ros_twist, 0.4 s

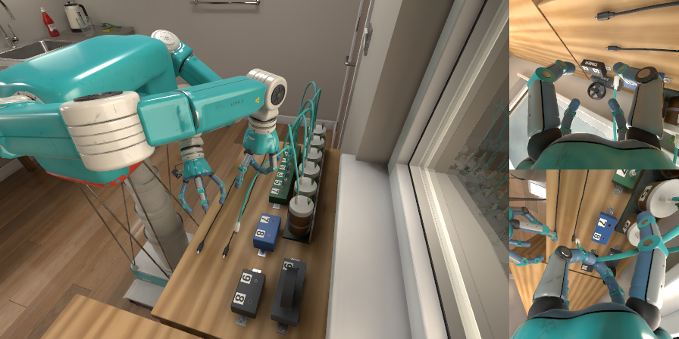R 486 -75 246, -7 -3 -100, 90 -44 -5, 0, tips 0 -6 113, 75 0 122, 0 8 113, -75 0 122. L 351 -145 152, 41 -56 -72, -37 62 -69, 72, tips 0 43 123, 43 0 123, 0 -43 123, -42 0 123. Base. Camera 628 -539 672, -24 72 -66, 96 29 -4

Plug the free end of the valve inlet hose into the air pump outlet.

right_twist: {linear: {x: 0.000, y: 0.000, z: 0.000}, angular: {x: 0.00, y: 0.00, z: 0.00}}
right_gripper: {position: 0.000}
right_thumb: {thumb_x: 0.000, thumb_y: 0.000, thumb_z: 0.000}
right_index: {index_x: 0.000, index_y: 0.000, index_z: 0.000}
right_middle: {middle_x: 0.000, middle_y: 0.000, middle_z: 0.000}
right_ring: {ring_x: 0.000, ring_y: 0.000, ring_z: 0.000}
left_twist: {linear: {x: 0.024, y: 0.013, z: -0.028}, angular: {x: 0.04, y: -0.02, z: 0.00}}
left_gripper: {position: 0.049}
left_thumb: {thumb_x: 0.000, thumb_y: -0.032, thumb_z: 0.000}
left_index: {index_x: -0.030, index_y: 0.000, index_z: 0.001}
left_middle: {middle_x: 0.000, middle_y: 0.031, middle_z: 0.000}
left_ring: {ring_x: 0.032, ring_y: 0.000, ring_z: 0.000}
cmd_vel: {linear: {x: 0.000, y: 0.000}, angular: {z: 0.000}}
